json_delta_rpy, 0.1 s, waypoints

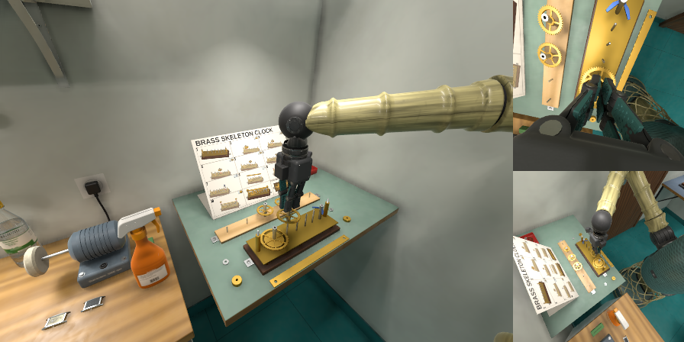R 560 -239 1009, 0 0 -100, -96 -29 0, 6. Base. Camera 138 -25 1350, 86 -24 -46, -27 -96 0

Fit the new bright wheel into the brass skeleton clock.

{"arm": {"position": {"x": 0.5, "y": -0.6, "z": -9.3}, "rotation": {"roll": -0.1, "pitch": 0.1, "yaw": 0.9}, "grip": 0.00}, "base": {"forward": 0.1, "left": 0.0, "turn_left": 0.0}}
